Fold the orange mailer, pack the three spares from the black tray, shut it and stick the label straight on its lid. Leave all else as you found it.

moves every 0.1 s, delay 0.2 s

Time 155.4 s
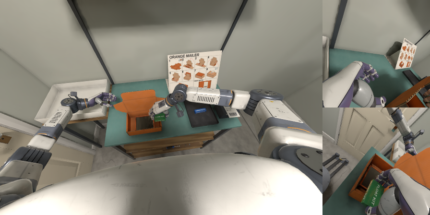C557 R493648327501600500401501487064t515509624i521588626m504588625r488588622l472585609e596584309 L419643353592538487490491401050t515486624i521421626m504420625r488420622l472418609e384602257 E491557

R445502504501498500500
R464502501
Rt498520498
R500500500
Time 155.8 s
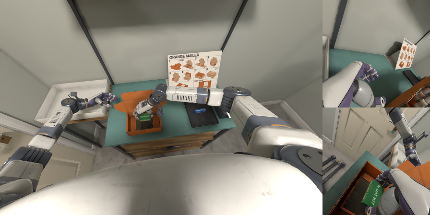C557 R471649328501600500401501484064t515509624i521588626m504588625r488588622l472585609e575589316 L419643353592538487490491401050t515486624i521421626m504420625r488420622l472418609e384602257 E491557

hold
hold
hold
hold
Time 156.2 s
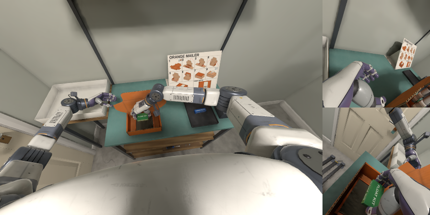C557 R469649328500600500401500484064t514509624i521588626m504588625r488588622l472585609e571589317 L418643353592538487490491401050t515486624i521421626m504420625r488420622l472418609e383602258 E491557

R499500500
Rt501521498
hold
hold
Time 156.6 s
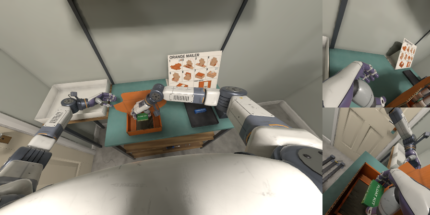C557 R469649328500600500401500484064t514509624i521588626m504588625r488588622l472585609e572589317 L419643353592538487490491401050t515486624i521421626m504420625r488420622l472418609e384602257 E491557

hold
R499513502
R499526504
R500533504
R500529503
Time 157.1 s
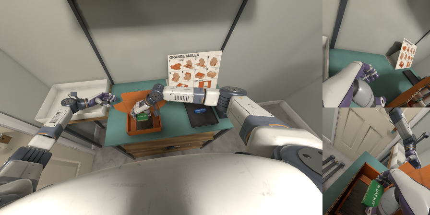C557 R469650329500600501401500484064t515509624i521588626m504588625r488588622l472585609e571590317 L419643353592538487490491401050t515486624i521421626m504420625r488420622l472418609e384602257 E491557

R500525501
R500522501500500500500
R500517501
R500513500
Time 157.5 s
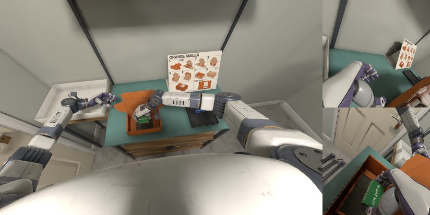C557 R469663330500600500401500484064t515509624i521588626m504588625r488588622l472585609e568595314 L419643353592538487490491401050t515486624i521421626m504420625r488420622l472418609e384602257 E491557

R500507500
hold
hold
hold
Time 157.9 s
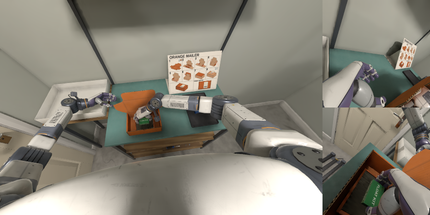C557 R469668330500600500401500484064t515509624i521588626m504588625r488588622l472585609e567598312 L419643353592538487490491401050t515486624i521421626m504420625r488420622l472418609e384602257 E491557

hold
Rt501516499i500492500m500494500
Rt500505500i500497500m500498500r500499500
Rt500499500i500501500m500501500r500501500l500501500
Rt500497500i500503500m500503500r500504500l500503500
Rt500496500i500505500m500505500r500506500
Rt500490500i500509500m500509500r500508500l501509498
Rt500492500i500505500m500505500r500504500
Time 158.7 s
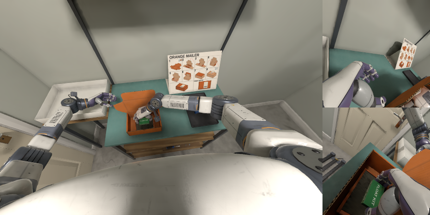C557 R469668330500600500401500484069t515506624i521590626m504590625r488590622l472587609e567598312 L419643353592538487490491401050t515486624i521421626m504420625r488420622l472418609e384602257 E491557

Rt500496500i500501500m500502500
Rl500503499
hold
R500497500
R500484500e504491506
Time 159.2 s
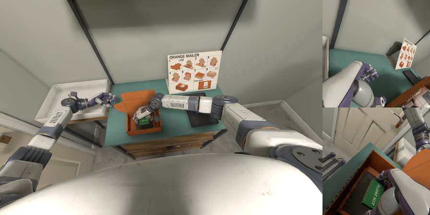C557 R469668330500600500401500484082t515498624i521595626m504596625r487596622l473596607e567598312 L419643353592538487490491401050t515486624i521421626m504420625r488420622l472418609e384602257 E491557

R500469500e507484510
R500461500
R503462500t500494500i500506500m500506500r500507500l499505498
R523474499t500486497i500514497m500514498r500512499l500509495
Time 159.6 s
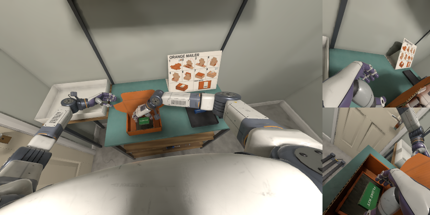C557 R469660330500600500401500484082t515498624i521595626m504596625r487596622l473597606e568594314 L419643353592538487490491401050t515486624i521421626m504420625r488420622l472418609e384602257 E491557

R544486498r500511498l500509495
R559494498r500507498
R562496498e553486483
R560497499499499500500r500502500l499502498
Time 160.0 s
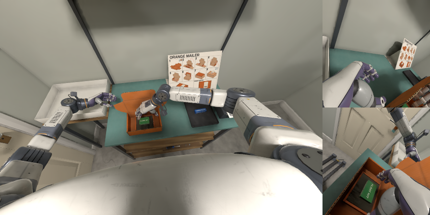C557 R480651329500600500401500484096t515486622i521608623m504609624r487607620l473605602e579589315 L419643353592538487490491401050t515486624i521421626m504420625r488420622l472418609e384602257 E491557

R559498502
R558502507l499502498
R558505512500499500500
R558508516
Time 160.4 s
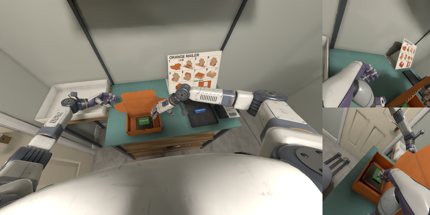C557 R504650330500600500401500483096t515484621i521609623m504610623r487610620l472605602e599584307 L419643353592538487490491401050t515486624i521421626m504420625r488420622l472418609e384602258 E491557

R556509518500499500500
R555510519e519491485
R555509520500498499500e516491487
R555508521e513493489
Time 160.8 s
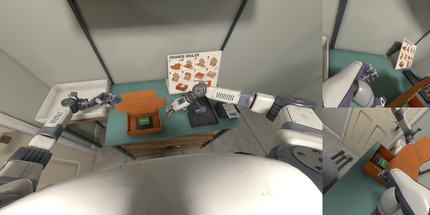C557 R527653336499600500402500482096t515484621i521609623m504610623r487610620l472605602e611580298 L418643353592538487490491401050t515486624i521421626m504420625r488420622l472418609e384602258 E491557

R556508521e510495490
R555506522500499500500e507496493
R556505522e505497495
R556505522e502499499
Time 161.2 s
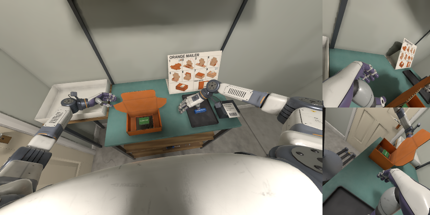C557 R550656344500600500402500480096t515484621i521609623m504610623r487610620l472605602e617577293 L419643353592538487490491401050t515486624i521421626m504420625r488420622l472418609e384602257 E491557

R552505520e500499501
R534503514
hold
L500500500
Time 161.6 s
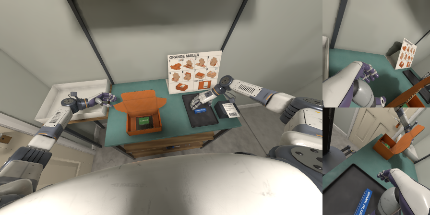C557 R571658353499600500402499480096t515484621i521609623m504610623r487610620l472605602e619576292 L419643353592538487490491401050t515486624i521421626m504420625r488420622l472418609e384602257 E491557

hold
R500500500
R501508500t500501501i500499501m500499501r500499500l500501499
R501522501
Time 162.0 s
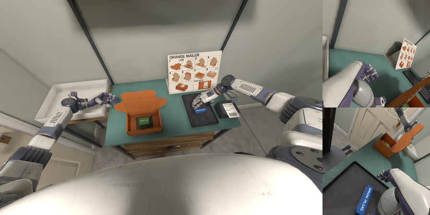C557 R572658353500600500402500480096t515484621i521609623m504610623r487610620l472605602e618576292 L419643353592538487490491401050t515486624i521421626m504420625r488420622l472418609e384602258 E491557

R500531500
R499530500
R499523500l499502499
R500518500
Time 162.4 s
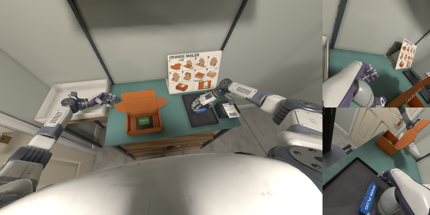C557 R572666353500600500402500480096t515485622i521606624m504609624r487609620l473603603e616580293 L419643353592538487490491401050t515486624i521421626m504420625r488420622l472418609e384602257 E491557

R500512500l499503498
hold
hold
Rl499503498
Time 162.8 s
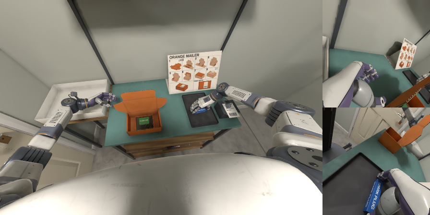C557 R572673354500600500402500480096t515485622i521606624m504609624r487609620l472604602e612584294 L419643353592538487490491401050t515486624i521421626m504420625r488420622l472418609e384602258 E491557

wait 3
R501500500
hold
hold
R500499500
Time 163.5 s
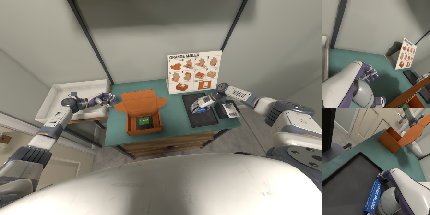C557 R572673354500600500402500480096t515485622i521606624m504609624r487609620l472604602e612584294 L419643353592538487490491401050t515486624i521421626m504420625r488420622l472418609e384602257 E491557

hold
hold
Rt500507502i500495501m500493501r500495501l500494503
Rt500513502i500488501m500487501r500489501l500490505
Ri500488501l500495503
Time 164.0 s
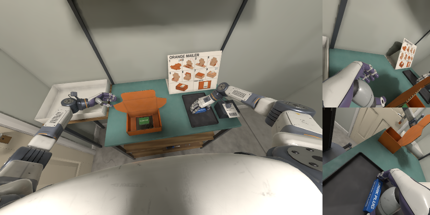C557 R572673354500600500402500480096t515486622i521606624m504609624r487609620l472604602e612584294 L419643353592538487490491401050t515486624i521421626m504420625r488420622l472418609e384602257 E491557

Rt500507501i500504499m500495500r500493501l500498501
Rt500500501m500495500r500494501
Rt500507501i500496500m500498500r500493500l500498501
Rt500515501i500487501m500496500
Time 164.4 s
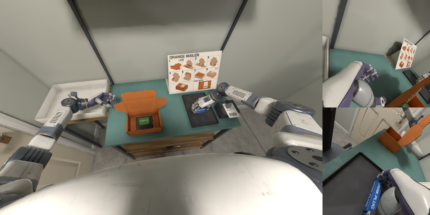C557 R572673354500600500402500480088t515496624i521601625m504598625r487597621l472595607e612584294 L419643353592538487490491401050t515486624i521421626m504420625r488420622l472418609e384602257 E491557

Rt501524501i500485501m500495500
Rt501523501m500492500
Ri500488501
Rt500521500
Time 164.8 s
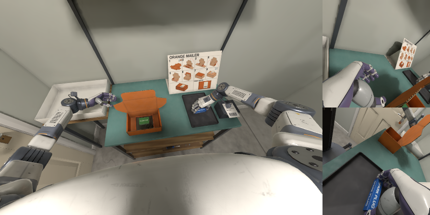C557 R572673354500600500402500480083t515499625i521597625m504597625r487591621l472593608e612584294 L419643353592538487490491401050t515486624i521421626m504420625r488420622l472418609e384602257 E491557

hold
hold
R500495500
R500488500
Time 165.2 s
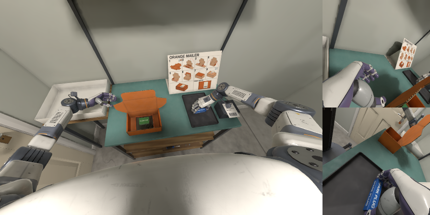C557 R572673354500600500402500480083t515499625i521597625m504597625r487591621l472593608e612584294 L419643353592538487490491401050t515486624i521421626m504420625r488420622l472418609e384602257 E491557

R500478500
R497472499
R479475492e510486497
R458483484e506490499
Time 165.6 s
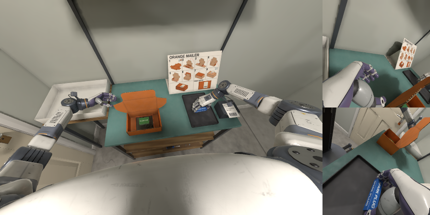C557 R572667353500600500402500480083t515499624i521597625m504597625r487591621l472593608e614582293 L419643353592538487490491401050t515486624i521421626m504420625r488420622l472418609e384602257 E491557

R445489479499500500500e501496501
R444489479e498499503
R444489479500501501500e496500505
R444488480500501501500
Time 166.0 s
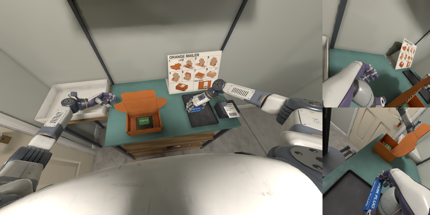C557 R556660347501600500402501480083t515499624i521597625m504597625r487591621l472593608e617578293 L419643353592538487490491401050t515486624i521421626m504420625r488420622l472418609e384602258 E491557

R444487479
R444486480500501500500
R445485481
R444485481e481503518
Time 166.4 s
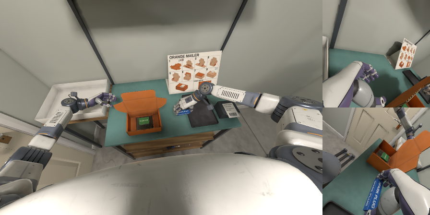C557 R534655339500600500402500481083t515499624i521597625m504597625r487591621l472593608e614579296 L419643353592538487490491401050t515486624i521421626m504420625r488420622l472418609e384602258 E491557

R445485482500501501500e477504520
R445488481e473506521
R444491481
R443495480
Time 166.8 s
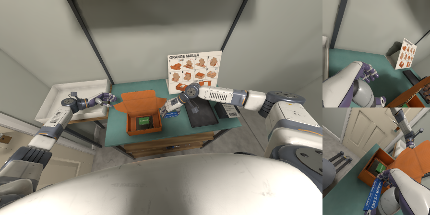C557 R512649332500600500402500482083t515499624i521597625m504597625r487591621l472593608e607580303 L419643353592538487490491401050t515486624i521421626m504420625r488420622l472418609e384602258 E491557

R443499480500501500500
R443502480t501520501i499487502m501491500
R442502480
R446502482500501501500e455512512
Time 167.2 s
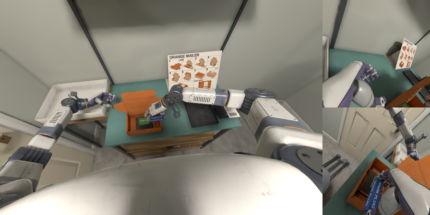C557 R489648324500600500401500483083t515499624i521597625m504597625r487591621l472593608e592585311 L419643353592538487490491401050t515486624i521421626m504420625r488420622l472418609e384602257 E491557

R465502488
hold
R500500500
hold
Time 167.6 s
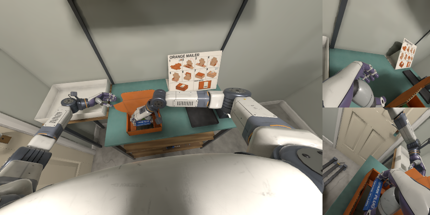C557 R471649318500600500401500484083t515499625i521597626m504597625r487591621l472593608e576590316 L419643353592538487490491401050t515486624i521421626m504420625r488420622l472418609e384602257 E491557

hold
R499513502
R499526504
R500533503
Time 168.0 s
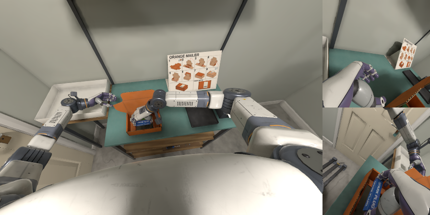C557 R471649318499600500401499484083t515499625i521597626m504597625r487591621l472593608e575590315 L419642353592538487490491401050t515486624i521421626m504420625r488420622l472418609e384602257 E491557

R500529503
R500526502
R500522501
R500516500
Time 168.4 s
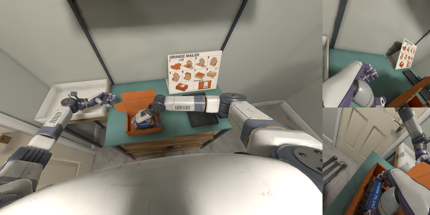C557 R471661319500600500401500484083t515499625i521597626m504597625r487591621l472593608e573594313 L419643353592538487490491401050t515486624i521421626m504420625r488420622l472418609e384602257 E491557

R500512500
R500507500
hold
hold
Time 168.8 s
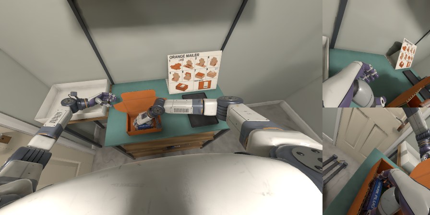C557 R471667319500600500401500484083t515499625i521597626m504597625r487591621l472593608e572597311 L419643353592538487490491401050t515486624i521421626m504420625r488420622l472418609e384602257 E491557

Rt501515501i500491501m500494500
Rt500505500i500497500m500498500
Rt500499500i500501500m500501500r500501500l500501500
Rt500497500i500503500m500503500r500504500l500503499
Rt500496500i500505500m500505500r500506500l500505498
Rt500491499i500507499m500508500r500511500l500510495
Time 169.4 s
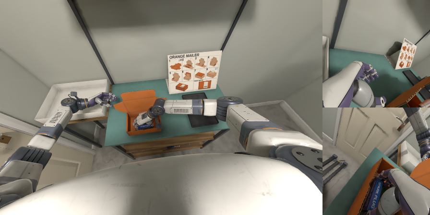C557 R471668319500600500401500484085t515497624i521597625m504598625r487591621l472593608e572598311 L419643353592538487490491401050t515486624i521421626m504420625r488420622l472418609e384602257 E491557

Rt500493499i500504499m500506500r500508500
Rt500496499m500503500r500507500l500506497
Rr500504500
Ri500501500
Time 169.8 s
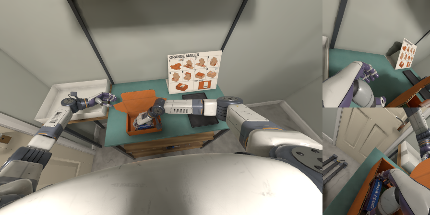C557 R471667319500600500401499484096t515489623i521605625m504605625r487602621l473600604e572598311 L419643353592538487490491401050t515486624i521421626m504420625r488420622l472418609e384602257 E491557

R500501500
R500505500
R500509500
R500511500
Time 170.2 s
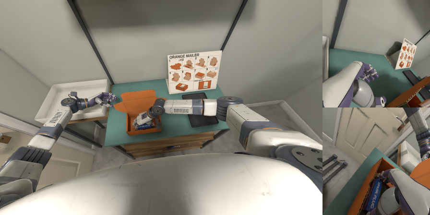C557 R471668319500600500401500484096t515488623i521606624m504606625r487606621l472604603e572598311 L419643353592538487490491401050t515486624i521421626m504420625r488420622l472418609e384602257 E491557

R501512500
R501512500
hold
Rt500502500
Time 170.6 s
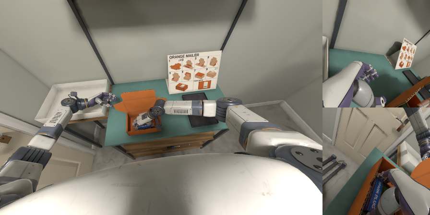C557 R470669320497600500401497484096t515488623i521605624m504605624r487606621l472604603e571599311 L418642353592538487490491401050t515486624i521421626m504420625r488420622l472418609e383602258 E491557

Rt500502501m499502502
hold
Rt500503501
Rt500504501
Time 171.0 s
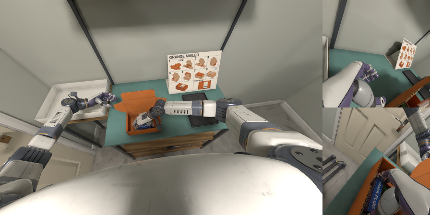C557 R470669320497600500401497484096t515487622i521605624m505604624r487606621l472604603e571599311 L418642353592538487490491401050t515486624i521421626m504420625r488420622l472418609e383602258 E491557

Rm499503501 L508502504
Rt501504501 L525503508
Rm498503501 L532503501
Rm498504501 L524502482500500499500
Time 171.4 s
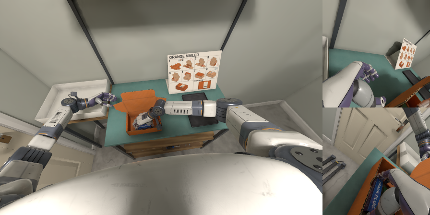C557 R470669320497600500401497484096t515487623i521605624m505604625r487606621l472604603e571599311 L419642353592538488490491401050t515486624i521421626m504420625r488420622l472418609e384602258 E491557

L514503465t500501500i500499500m500499500r500499500l500499500
Rt500504501 L513505459e485499460
Rt500505501 L521505466t500502500
L531504476t501504500i500499500l500499500
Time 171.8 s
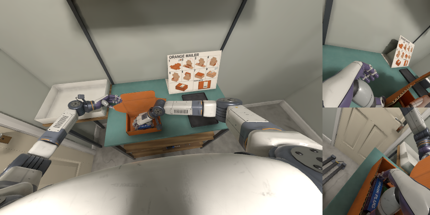C557 R470669320497600500401497484096t515488623i521605624m504605625r487606621l472604603e571599311 L429643347592538488490491401050t515485624i521421626m504420625r488420622l472418609e382605250 E491557

L534501488t501503501i500502500m500503500r500502500l500502500
L529498498t502503501
L521497505t501497500i500501500m500501500r500505500l500505500
Rm499499502 L515498507t502486498i500506499m500502499
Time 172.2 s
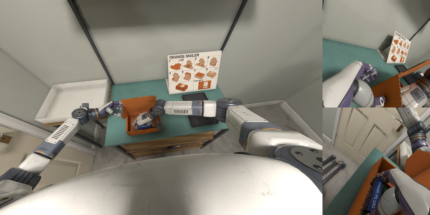C557 R470669320497600500401497484096t515488623i521605624m504608625r487606621l472604603e571599311 L440644337592537488490492401050t514485624i521420626m504420625r488419622l472418609e380605241 E491557

L511499507t502480497i500509499m500504499r500505500l500504500
Rm499498502 L509499506t502489498i500505499m500502499
Rm500498501 L507499506t501497500i500503500m500502500r500505500l500505500
Rm500497501 L507499506i500504500m500502500r500505500l500505500
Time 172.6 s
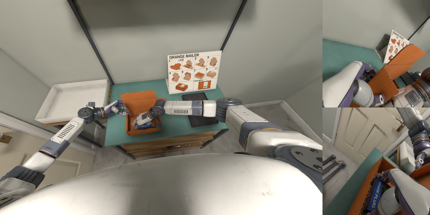C557 R470669320497600500401497484096t515489623i521605624m503608625r487606621l472604603e571599311 L447643338592537487490492401037t515476624i521426625m504423625r488424622l472423609e382606243 E491557

L506500506i500503500
Rm500496501 L506500506t501497500m500503500l500502500
L505501506t501495499i500502500m500503500r500502500l500502500
Rm500495502 L504501506t501493499i500503500m500503500
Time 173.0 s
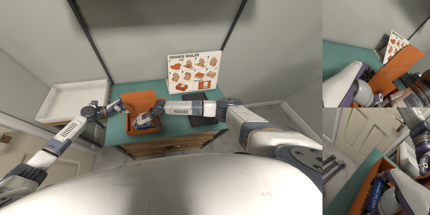C557 R470669320497600500401497484096t515489623i521605624m504608625r487606621l472604603e571599311 L450642340592537488490492401031t514474623i521429625m504426624r488430622l472428609e383607245 E491557

L503501505t501493499i500504500m500503500r500502500l500502500
Rm500494502 L502501505t501493499i500504500m500503500r500502500l500502500
L501501504t501492498i500504499m500503500r500503500l500503500
Rm500493502 L501501504t501491498i500505499m500504500r500503500l500503500
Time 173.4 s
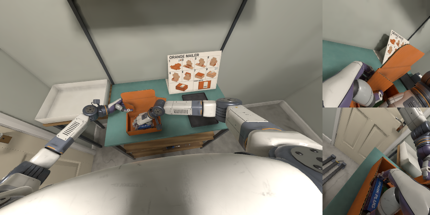C557 R470669320497600500401497484096t515489623i521605624m504608625r487606621l472604603e571599311 L452642341592537487490492401023t515469623i521432625m504430624r488432622l472430609e384607246 E491557

L501501504t501492498i500505499r500503500l501503500
Lt501492498i500506499m500503499l501503500
Rm500492502 L499501501t501493498i500506499m500503499r500503500l500503500
L498501499m500503500
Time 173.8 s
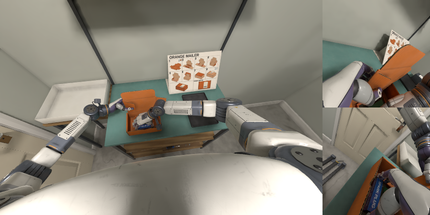C557 R470669320497600500401497484096t515489623i521605624m504608625r487606621l472604603e571599311 L453642342592537488490492401012t515462622i521437624m504434625r488436622l472433609e384607247 E491557

Rm500491502 L496501498t501497499i500504499l500502500
L495501498t500500501i500502500r500502500l500502500
L494501498i500501500r500501500l500501500
Rm500490502 L492501498t500499500i500501500m500500499r500500499l500499500
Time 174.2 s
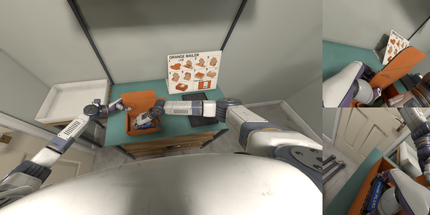C557 R470669320497600500401497484096t515488623i521605624m504608625r487606621l472604603e571599311 L452642342592537488490492401008t515461622i521438624m504437624r488438622l472437609e384607246 E491557

L490502498t500500499i500499500m500498500r500499500l500497500
Rm501489502 L487502498t500502499i500497500m500496500r500497500l500495500
L484502498t500498499i500501500m500500499r500501500l500499500
L482501499t500499499i500500499m500499499r500499499l500498500
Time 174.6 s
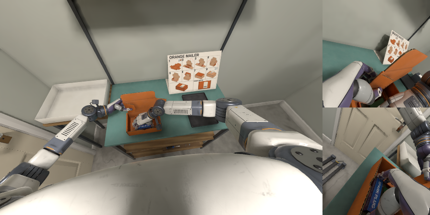C557 R470669320497600500401497484096t515488623i521605624m504607625r487606621l472604603e571599311 L450642341592537488490492401012t515463623i521436625m504436624r488437622l472436609e383607245 E491557

Rt499505501m500489502 L479501499t500511500i500492499m500491500r501493499l500488500
Rm500488502 L472501498t500517501i500488499m500489501r501491499l500488500e492492496
L474501498t500517501i500490500m500493501r500489500
L485501499t500508502i500497501m500498501r499494500
